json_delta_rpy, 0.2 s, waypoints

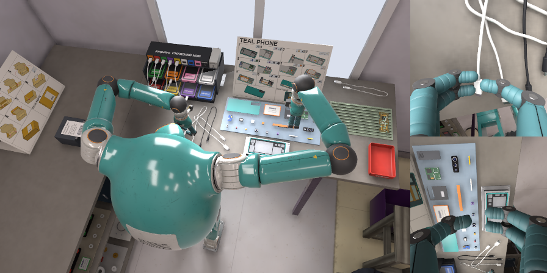R 360 -428 193, -1 0 -100, -100 -1 1, 18, tips 0 -18 129, 12 17 130, -12 17 131. L 316 45 19, -3 0 -100, -34 -94 1, 4, tips 0 10 128, 12 -9 130, -12 -12 131. Base. Camera -354 -322 1348, 44 18 -88, 21 -97 -9

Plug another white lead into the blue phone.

{"right": {"position": {"x": 0.0, "y": 0.0, "z": -0.1}, "grip": 0.15, "thumb": {"thumb_x": 0.0, "thumb_y": -0.4, "thumb_z": -0.1}, "index": {"index_x": 0.0, "index_y": -0.1, "index_z": 0.1}, "middle": {"middle_x": 0.0, "middle_y": -0.1, "middle_z": 0.1}}, "left": {"position": {"x": 2.1, "y": -0.9, "z": 1.0}, "rotation": {"roll": 0.3, "pitch": 0.0, "yaw": 1.2}, "grip": 0.00, "thumb": {"thumb_x": 0.0, "thumb_y": -8.8, "thumb_z": -5.7}, "index": {"index_x": 0.0, "index_y": 8.5, "index_z": -5.0}, "middle": {"middle_x": 0.0, "middle_y": 10.9, "middle_z": -5.7}}, "base": {"forward": 0.2, "left": 0.0, "turn_left": 0.0}}
